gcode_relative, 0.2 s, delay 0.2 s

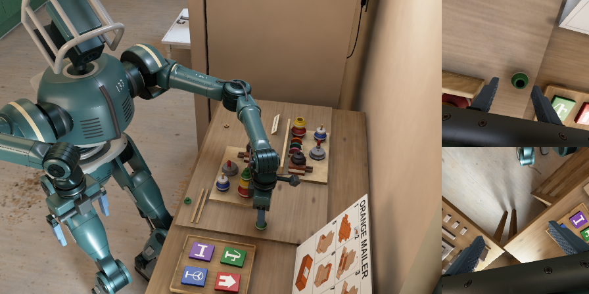R 392 -278 261, 0 0 -100, 0 100 0, 110. L 589 169 72, 0 0 -100, 50 -86 -1, 57. Base. Camera 1112 -556 1088, -52 55 -65, 74 68 -2

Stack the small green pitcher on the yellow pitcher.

G4 P0
